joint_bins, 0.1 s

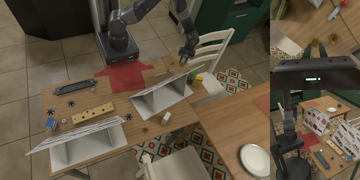R joints -68 57 88 0 35 107, 306 439 837, -1 0 -100, -64 -77 1, 26. Torso joints 528. Base. Camera 967 -253 1770, -49 23 -84, 36 93 4

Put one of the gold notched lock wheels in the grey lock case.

128 130 128 128 126 128 60 128 128 128 128
